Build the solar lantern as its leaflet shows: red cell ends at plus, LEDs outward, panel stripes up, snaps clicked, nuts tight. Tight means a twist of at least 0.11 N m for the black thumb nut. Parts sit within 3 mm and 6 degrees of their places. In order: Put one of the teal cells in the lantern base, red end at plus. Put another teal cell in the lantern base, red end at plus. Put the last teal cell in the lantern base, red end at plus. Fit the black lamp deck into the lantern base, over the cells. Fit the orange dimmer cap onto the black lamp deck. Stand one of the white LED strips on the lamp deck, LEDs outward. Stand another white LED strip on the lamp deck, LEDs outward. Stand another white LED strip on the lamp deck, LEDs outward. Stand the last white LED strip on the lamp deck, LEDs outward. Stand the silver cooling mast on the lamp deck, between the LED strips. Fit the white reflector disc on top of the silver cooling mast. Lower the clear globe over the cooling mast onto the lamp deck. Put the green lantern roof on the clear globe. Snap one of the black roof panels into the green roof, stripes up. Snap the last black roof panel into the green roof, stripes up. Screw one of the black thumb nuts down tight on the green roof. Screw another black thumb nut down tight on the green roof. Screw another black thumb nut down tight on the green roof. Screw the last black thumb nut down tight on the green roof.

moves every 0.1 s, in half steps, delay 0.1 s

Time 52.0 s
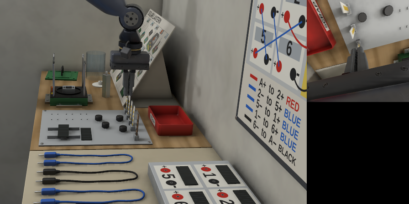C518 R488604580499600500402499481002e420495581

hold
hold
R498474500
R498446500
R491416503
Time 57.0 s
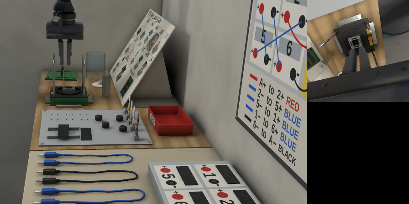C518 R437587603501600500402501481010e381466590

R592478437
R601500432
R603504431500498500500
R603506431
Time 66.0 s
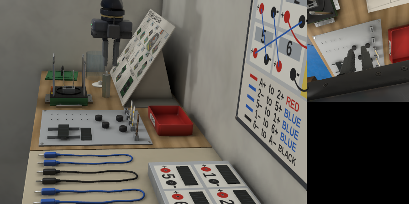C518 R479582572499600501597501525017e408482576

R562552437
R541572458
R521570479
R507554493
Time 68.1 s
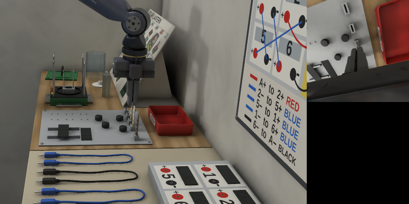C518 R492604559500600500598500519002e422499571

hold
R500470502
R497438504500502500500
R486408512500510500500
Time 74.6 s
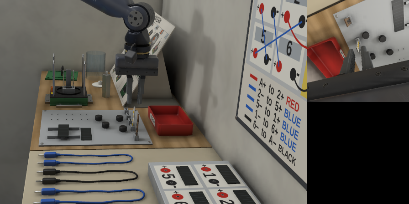C518 R494599547500600500401500487017e421500565

R500498500500500500500
R498498500
R498500500500498500496
R498508500500494500500
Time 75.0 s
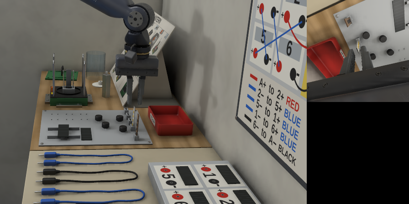C518 R494599547500600500401500487016e422500565

R500516500500488500500
R500520500
R500518500
R498510500
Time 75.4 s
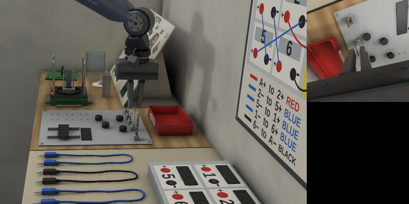C518 R494603547500600500402500481013e423503565

hold
hold
R498498502500500500487
hold
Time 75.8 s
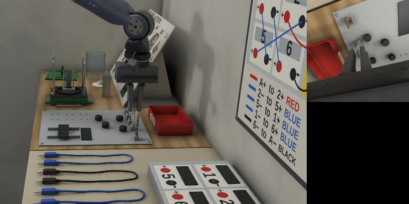C518 R494604547500600500402500481013e423503565

hold
hold
hold
hold
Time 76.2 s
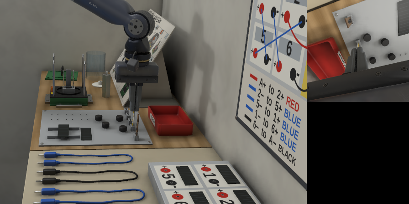C518 R494604547499600500402499481002e423503565

R498472500
R495446503500496500500
R481424519500484498500
R460422538500468500500
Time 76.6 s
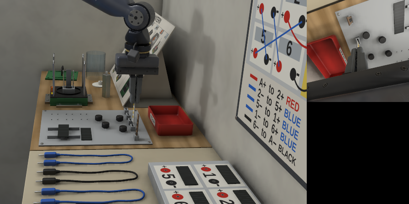C518 R494597548499600500402499478002e421500565

R438438559500452500500
R424468576500440502500
R416482584500432502500
R417484583500430500500
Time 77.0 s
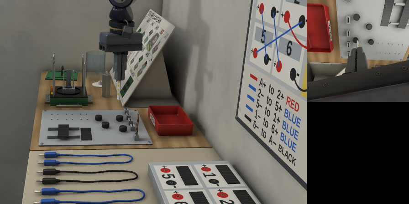C518 R478585564500600499421499438002e407482574

R415484582502430500500
R417486583502432502500
R417486583500432502500
R416486584500432500500
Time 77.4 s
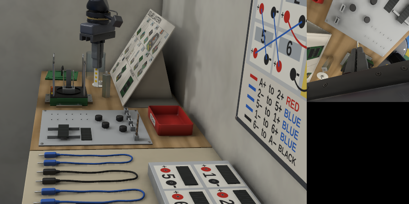C518 R462583580500600500457500410002e397474581

R417488583502432500500
R419496581502434502500
R433520567500446502500
R450546549500460500500
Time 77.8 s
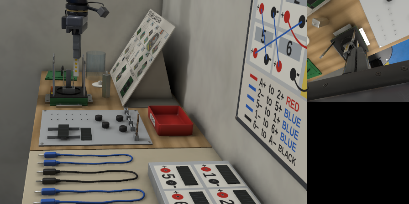C518 R445582597500600500505500400002e384467587

R472554526502476500500
R489544508
R498524502
hold
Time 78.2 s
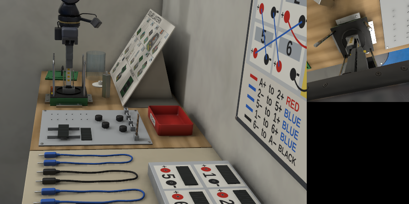C518 R440592603500600500520500402002e387468591

hold
hold
R500502498
R500506498
R500510498
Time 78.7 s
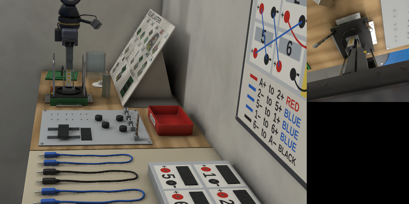C518 R440592603500600500520500402002e387469591

R498510498502500500500
R498510498
R500510498
R500510498
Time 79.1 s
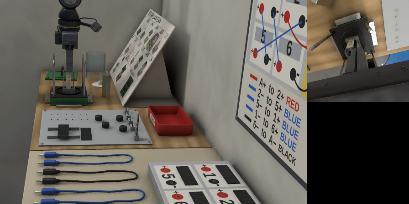C518 R440595602500600501520501402002e389470591

R500510498
R498510498
R498506500
R498502500
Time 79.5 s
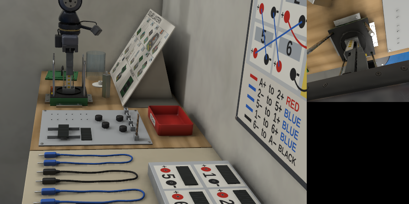C518 R440597602500600501520501402002e390470592

hold
hold
R500500498500502500510
R500500498500502500508
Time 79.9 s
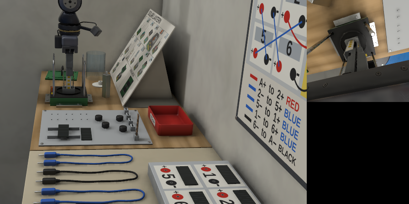C518 R440597602500600501519501402002e391470592

hold
R498498500
hold
hold
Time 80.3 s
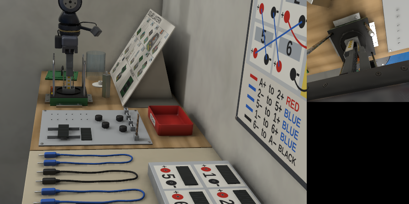C518 R440597602500600501519501402010e391470592

hold
R500476500
R504450501500496500500
R517430511500488500500
R533424521500478500524
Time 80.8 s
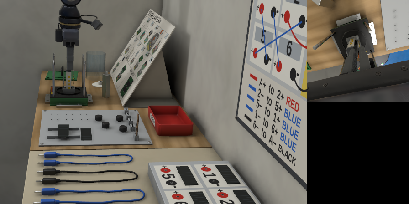C518 R441588603500600501523501403010e385468591

R559444539500462500500
R579474550500450500500
R588502558498444500500
R585520555498446500500
